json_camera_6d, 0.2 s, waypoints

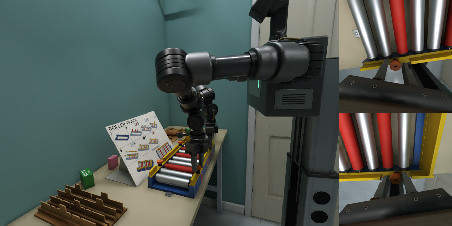R 236 184 986, 5 98 18, 23 -19 95, 36. L 124 234 740, 5 98 18, 72 -16 67, 36. Base. Camera 452, -5 -98 -18
{"right": {"position": [0.236, 0.184, 0.986], "rotation": [-0.972, 0.005, 0.237, 0.231, -0.187, 0.955], "gripper": 0.036}, "left": {"position": [0.124, 0.234, 0.740], "rotation": [-0.690, -0.098, 0.717, 0.722, -0.160, 0.673], "gripper": 0.036}, "base": [0.000, 0.000, 0.000]}

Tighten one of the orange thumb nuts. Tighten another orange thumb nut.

{"right": {"position": [0.236, 0.184, 0.985], "rotation": [-0.944, 0.105, -0.312, -0.326, -0.156, 0.932], "gripper": 0.036}, "left": {"position": [0.124, 0.234, 0.739], "rotation": [-0.969, 0.002, 0.247, 0.243, -0.189, 0.952], "gripper": 0.036}, "base": [0.000, 0.000, 0.000]}
